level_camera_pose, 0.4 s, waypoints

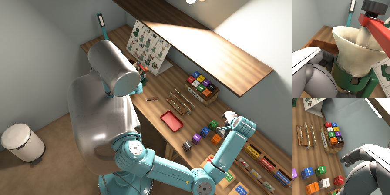R 385 934 502, 1 100 0, 19 0 98, 96, tips 15 -11 123, 24 104 125, 6 105 126. L -68 1215 1095, 43 58 69, 85 0 -53, 48, tips 15 -13 124, 24 -77 125, 6 -77 125. Base. Camera 2069, -1 81 59, 100 1 0
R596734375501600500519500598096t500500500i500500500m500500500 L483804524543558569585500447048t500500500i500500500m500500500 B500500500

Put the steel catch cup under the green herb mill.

R596733375t501500501i500501500m500501500 L483804523543558569585500447059t500507500i500493500m500493500
